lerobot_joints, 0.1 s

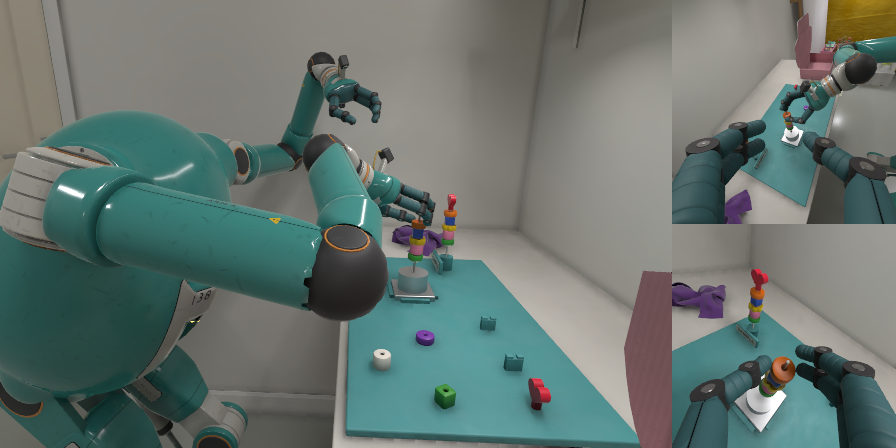R joints 103 33 -57 121 -149 87 -45, 518 116 177, 72 45 -52, 66 -68 33, 26, tips 0 -22 145, 12 20 146, -12 21 147. L joints 38 85 50 119 -58 84 -107, 396 279 364, 51 -68 -52, -86 -46 -23, 40, tips 0 29 146, 12 -28 147, -12 -28 147. Torso joints 370. Base. Camera 441 -626 362, -11 96 -27, 99 12 2
{"right_j1.pos": 102.6, "right_j2.pos": 32.7, "right_j3.pos": -57.0, "right_j4.pos": 120.8, "right_j5.pos": -148.6, "right_j6.pos": 87.4, "right_j7.pos": -44.8, "right_grip.pos": 20, "right_thumb_x.pos": 0.0, "right_thumb_y.pos": -22.2, "right_thumb_z.pos": 145.2, "right_index_x.pos": 11.5, "right_index_y.pos": 20.3, "right_index_z.pos": 145.7, "right_middle_x.pos": -11.5, "right_middle_y.pos": 20.8, "right_middle_z.pos": 146.8, "left_j1.pos": 37.5, "left_j2.pos": 85.3, "left_j3.pos": 49.8, "left_j4.pos": 118.7, "left_j5.pos": -58.3, "left_j6.pos": 84.4, "left_j7.pos": -106.5, "left_grip.pos": 32, "left_thumb_x.pos": 0.0, "left_thumb_y.pos": 29.2, "left_thumb_z.pos": 145.5, "left_index_x.pos": 11.5, "left_index_y.pos": -27.7, "left_index_z.pos": 146.7, "left_middle_x.pos": -11.5, "left_middle_y.pos": -28.3, "left_middle_z.pos": 146.7, "t1.pos": 369.9, "forward.pos": 0.0, "left.pos": 0.0, "turn_left.pos": 0.0}

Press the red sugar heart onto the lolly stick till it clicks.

{"right_j1.pos": 102.9, "right_j2.pos": 33.5, "right_j3.pos": -56.2, "right_j4.pos": 123.8, "right_j5.pos": -147.6, "right_j6.pos": 89.7, "right_j7.pos": -43.9, "right_grip.pos": 34, "right_thumb_x.pos": 0.0, "right_thumb_y.pos": -31.7, "right_thumb_z.pos": 145.2, "right_index_x.pos": 11.5, "right_index_y.pos": 29.9, "right_index_z.pos": 146.7, "right_middle_x.pos": -11.5, "right_middle_y.pos": 30.2, "right_middle_z.pos": 146.7, "left_j1.pos": 37.5, "left_j2.pos": 85.3, "left_j3.pos": 49.9, "left_j4.pos": 118.7, "left_j5.pos": -58.3, "left_j6.pos": 84.4, "left_j7.pos": -106.5, "left_grip.pos": 32, "left_thumb_x.pos": 0.0, "left_thumb_y.pos": 29.0, "left_thumb_z.pos": 145.5, "left_index_x.pos": 11.5, "left_index_y.pos": -27.6, "left_index_z.pos": 146.7, "left_middle_x.pos": -11.5, "left_middle_y.pos": -28.1, "left_middle_z.pos": 146.7, "t1.pos": 369.9, "forward.pos": 0.0, "left.pos": 0.0, "turn_left.pos": 0.0}
